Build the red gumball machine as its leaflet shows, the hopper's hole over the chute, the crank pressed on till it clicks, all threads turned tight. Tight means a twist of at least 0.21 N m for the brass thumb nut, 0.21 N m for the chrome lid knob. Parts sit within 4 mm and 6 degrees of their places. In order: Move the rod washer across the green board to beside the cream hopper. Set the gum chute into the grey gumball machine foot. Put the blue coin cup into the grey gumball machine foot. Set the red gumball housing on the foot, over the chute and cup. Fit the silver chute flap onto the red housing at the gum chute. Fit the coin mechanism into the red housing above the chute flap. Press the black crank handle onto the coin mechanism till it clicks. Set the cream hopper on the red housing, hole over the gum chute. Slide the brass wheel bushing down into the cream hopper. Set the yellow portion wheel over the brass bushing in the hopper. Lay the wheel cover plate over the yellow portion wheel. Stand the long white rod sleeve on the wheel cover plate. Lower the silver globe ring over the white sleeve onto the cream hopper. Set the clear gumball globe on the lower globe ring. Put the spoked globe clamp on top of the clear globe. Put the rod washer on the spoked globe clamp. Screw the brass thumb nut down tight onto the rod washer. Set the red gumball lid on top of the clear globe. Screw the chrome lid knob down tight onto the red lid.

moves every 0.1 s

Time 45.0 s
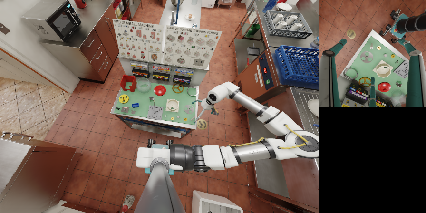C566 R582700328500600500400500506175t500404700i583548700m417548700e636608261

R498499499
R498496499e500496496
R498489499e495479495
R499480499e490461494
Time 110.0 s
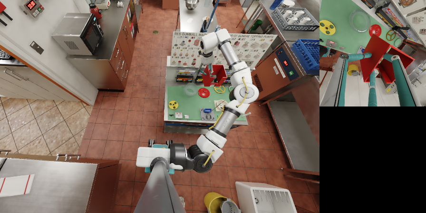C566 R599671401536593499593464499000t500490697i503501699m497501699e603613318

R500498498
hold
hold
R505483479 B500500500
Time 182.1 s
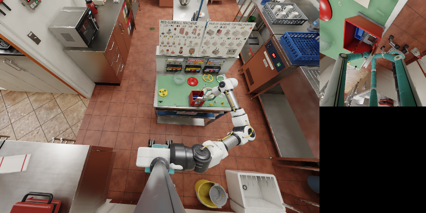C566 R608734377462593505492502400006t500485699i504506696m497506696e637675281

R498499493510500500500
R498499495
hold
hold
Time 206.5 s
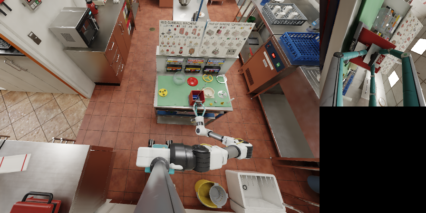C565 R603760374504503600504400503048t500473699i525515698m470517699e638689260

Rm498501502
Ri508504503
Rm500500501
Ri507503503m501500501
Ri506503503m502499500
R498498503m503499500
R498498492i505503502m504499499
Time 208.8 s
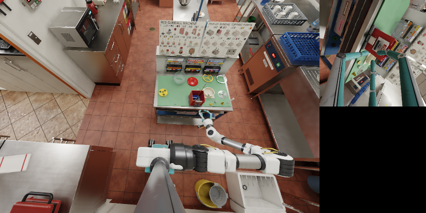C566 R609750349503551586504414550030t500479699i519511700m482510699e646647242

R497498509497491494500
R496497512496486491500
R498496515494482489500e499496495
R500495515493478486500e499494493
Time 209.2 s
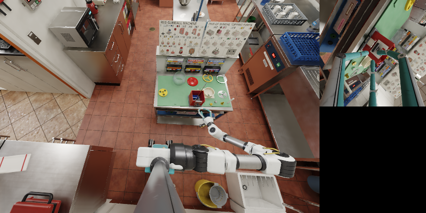C566 R608749353495555584487417554030t500479699i519511700m482510699e646646241

R503493515492476484500e499495492
R508492512491474482500e499493492
R513490509489474481500e499493492
R519488505488474480500e499493491
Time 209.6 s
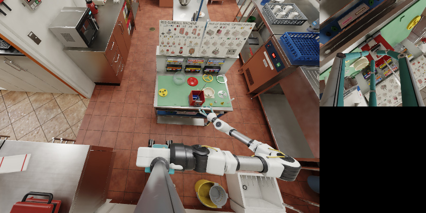C566 R611748356484565574456428554030t500479699i519511700m482510699e646643239

R522486501488475480500e499495490
R526483497488476480500e499497489
R527483493488478482500e499499489
R528482490488481484500e499502490
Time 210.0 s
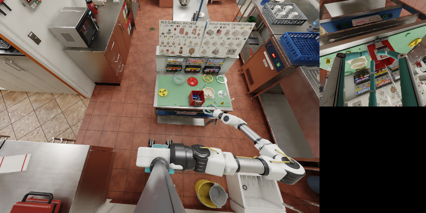C566 R620745355482578560429447546030t500479699i519511700m482510699e645641236

R527483488489484487500
R524484487490487489500
R519487488492490492500
R513490491494494494500
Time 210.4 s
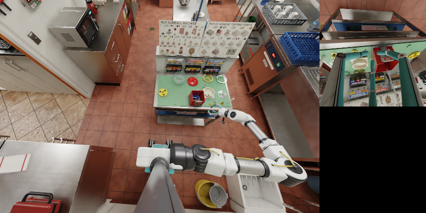C566 R627741351483585550418460540030t500479699i519511700m482510699e645641233

hold
hold
hold
hold
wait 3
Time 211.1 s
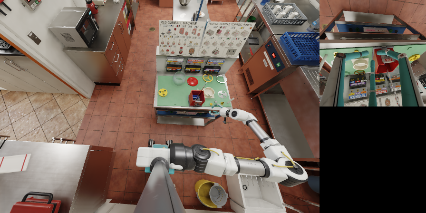C566 R629740349484587547416463540030t500479699i519511700m482510699e645640233

R498498500
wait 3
B501500500
B508497500
B520492500
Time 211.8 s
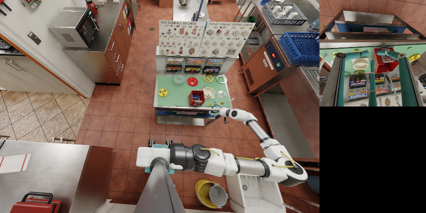C565 R629739350484587547416463540030t500479699i519511700m482510699e645641234

R499500502 B532487500
B543483499
B551480499
R500500501500499500500 B558478499
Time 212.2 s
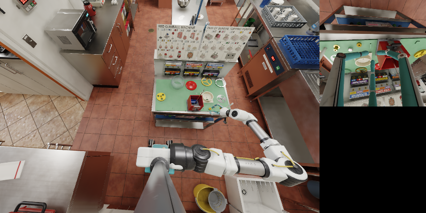C565 R631740350484587547416463540030t500479699i519511700m482510699e648641237

B561477500
B561477500
B557478499
B552481499
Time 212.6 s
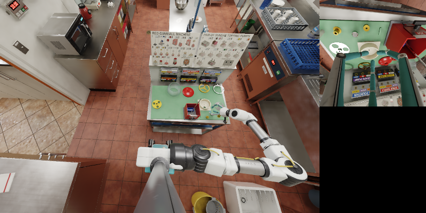C566 R629740349484587547416463539030t500479699i519511700m482510699e645641233

R497497497 B544484500
B533487500
B521492500
B509497500
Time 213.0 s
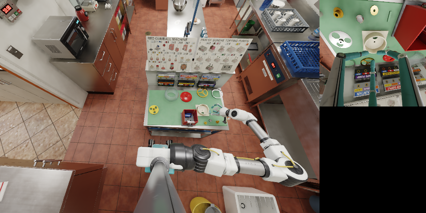C566 R628740349484587547416463539030t500479699i519511700m482510699e643640232

hold
hold
hold
hold
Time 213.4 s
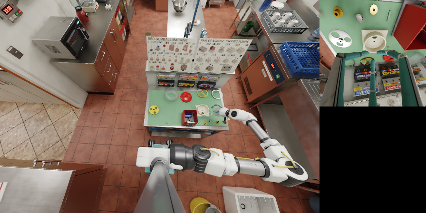C565 R628739350484587547415463539030t500479699i519511700m482510699e644640234

hold
hold
hold
hold
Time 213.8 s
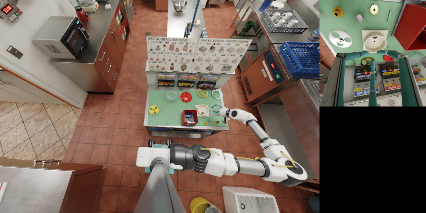C566 R629740350484587547416463539030t500479699i519511700m482510699e645641233

hold
R503513509489499499500t500502500i497499500m502499500
R507528518478499499500t500504499i495497498m505497498
R508541524470500499500t500515495i480489493m519489493
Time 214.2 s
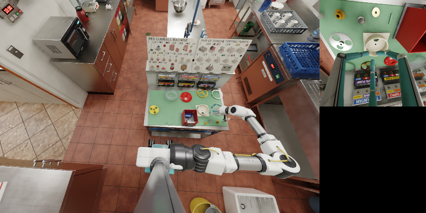C565 R631745353484592535415469542021t500482699i515509698m486508698e646645241

R507545524469501500500t500501500i499499500m501500500
R504543515476501500500t500508498i489494497m510494497
R501538507485501500500t500494503i509505504m491505504
R499526501493500499500
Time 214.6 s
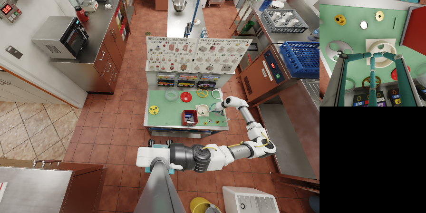C566 R632760355483598511416480550011t500486698i510506698m490505698e644662260

hold
hold
hold
hold
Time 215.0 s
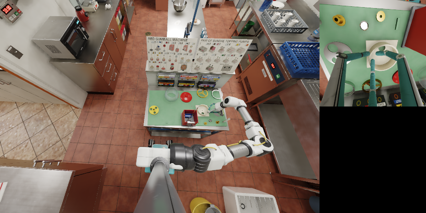C566 R632762355484598510415481549021t500483699i515509700m485508699e644664262

hold
hold
R499498499
R500498499
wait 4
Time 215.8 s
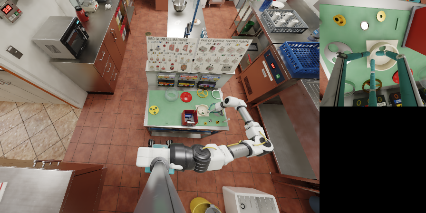C566 R633762355484598510415481549021t500483699i515509700m485508699e644664262

R498510498500501500500
R498520498
R497527498
R498526499
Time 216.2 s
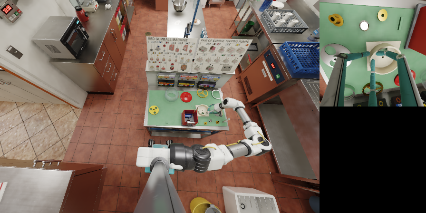C566 R632769355484598510416481550021t500483699i515509700m485509699e644666263

R498518499
R499509499
hold
Rt500502500i498498500m502498500
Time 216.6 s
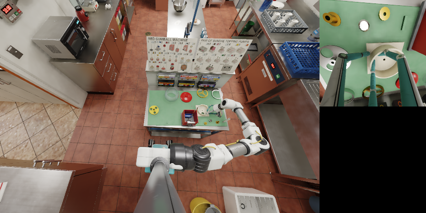C566 R632772355484598510416481550021t500483699i514510700m486510699e643668264

Rt500505500i496496500m504497500
Ri496496500
Rt500505500i496496500m504496500
Rt500505500i495497500m504496500
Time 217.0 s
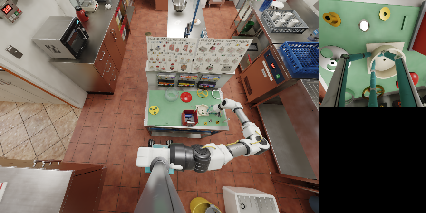C566 R632772355484598510416481550010t500489699i510506700m491507700e643668264

Rt500505500i495497500m504496500
R499498499t500500499i495496499m504496500
Rt500499500i494495499m504496500
Rt500502500i498497499m501498499
Rt500515495i485490492m515491492
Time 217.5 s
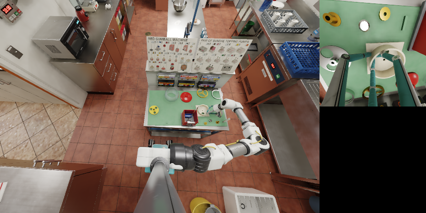C566 R633772355484598510416481550003t500490700i505504700m494504700e643668264

Rt500528488i470482482m530482482
Rt500535482i461476474m540477474
hold
Rt500532485
Rt500531485m538476475
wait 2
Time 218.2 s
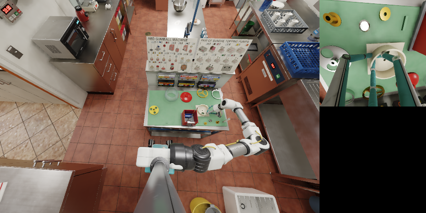C566 R632773355484598510416481550000t500494698i503504699m496504699e643668264

R498485499
R498470498
R498450496501500501500
R497437494502500503500
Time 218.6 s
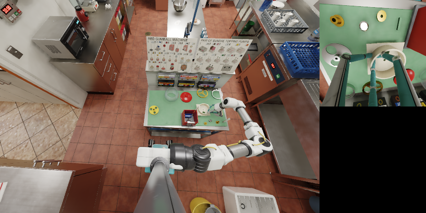C566 R632763354484598510416481550000t500494698i503504699m496504699e644665262

R496428492503500504500
R495424491503500504500
R495422490503500504500
R495421490502500504500
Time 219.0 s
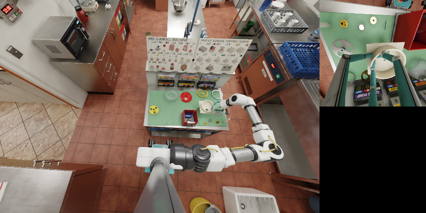C566 R631739352480597514417476550000t500494698i503504699m496504699e646656255

R495420490502500504500
R494421490502500504500
R493421490502500504500
R493421489502500504500
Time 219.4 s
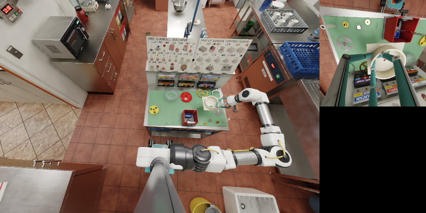C566 R629717350477596516418472549000t500494698i503504699m496504699e646650249

R491422489502501504500
R488423488
R482424488501503503500
R474428486500504502500
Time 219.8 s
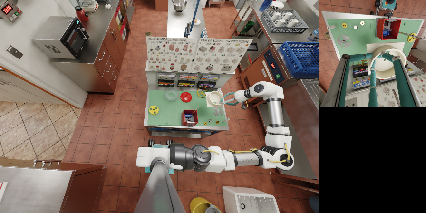C566 R625689347474595518420468550000t500494698i503504699m496504699e646648248

R461442481498504500500
R447457475496502497500
R436476470495499495500
R431488468495497494500
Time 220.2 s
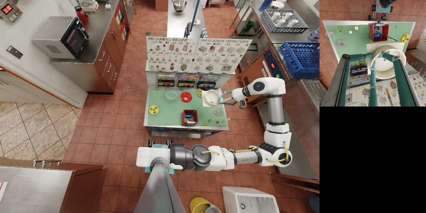C566 R609676339478596515420473553000t500494698i503504699m496504699e646648252

R433498469496496493500
R440503471496496494500e498501511
R456511478497496496500
R472517486
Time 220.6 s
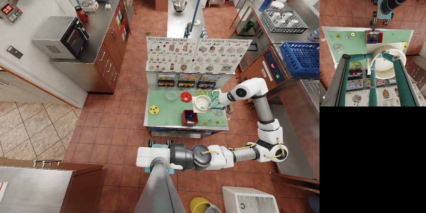C566 R592679330484598511416481551000t500494698i503504699m496504699e646650257

R486515492
hold
R497502498500500500500
R498499499500500500500
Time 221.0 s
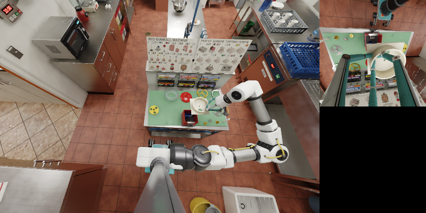C566 R590683329484598510416481550000t500494698i503504699m496504699e646650256

hold
hold
R498499499
R498501500500500501500
R498503501
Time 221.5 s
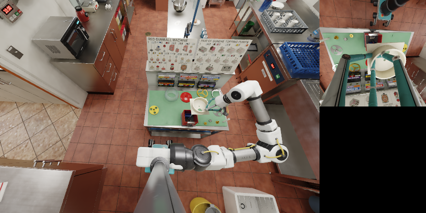C566 R590683329484598510416481550000t500494698i503504699m496504699e646650256

R498503501
R498504501500500501500
R498504500
R498505500
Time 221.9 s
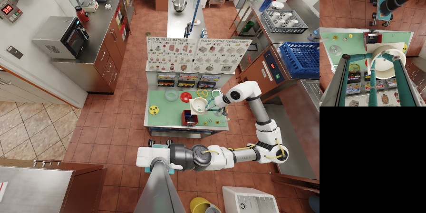C566 R590685330483598509416481550000t500494698i503504699m496504699e646650255

R498505499
R498504499
hold
hold
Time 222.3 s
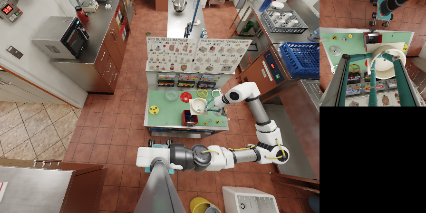C566 R590687330483598509416480550000t500494698i503504699m496504699e646650254

hold
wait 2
R498503499501500500500
R498509498
R498522498
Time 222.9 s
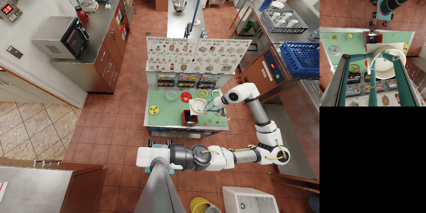C566 R590689330483598510416480550000t500494698i503504699m496504699e646649253

R498532498e501496478
R498533499e500497480
R498527499e500497483
R499516499e500495487
